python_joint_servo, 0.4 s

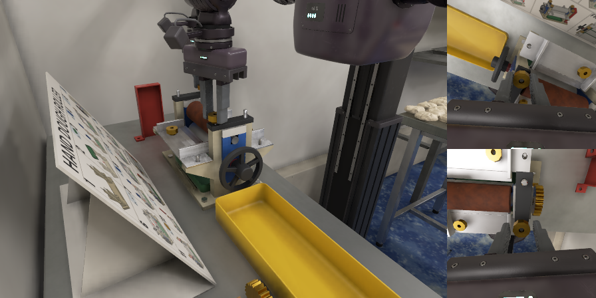R joints 118 36 -112 120 -75 17 164, 404 -124 198, 0 0 -100, 15 -99 0, 37. L joints 132 14 -134 105 -50 31 -164, 471 76 199, 0 0 -100, 33 -94 0, 26. Torso joints 784. Base. Camera 696 526 391, -42 -78 -47, -88 48 -1
right.servo_j([2.060, 0.627, -1.956, 2.093, -1.300, 0.292, 2.854])
right.gripper.move(0.037)
left.servo_j([2.297, 0.244, -2.337, 1.827, -0.865, 0.542, -2.868])
left.gripper.move(0.026)
torso.move(0.784)
base.move(0.000, 0.000, 0.000)

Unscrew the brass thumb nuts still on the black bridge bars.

right.servo_j([2.060, 0.627, -1.957, 2.090, -1.302, 0.294, 2.854])
right.gripper.move(0.018)
left.servo_j([2.294, 0.244, -2.338, 1.825, -0.866, 0.543, -2.865])
left.gripper.move(0.018)
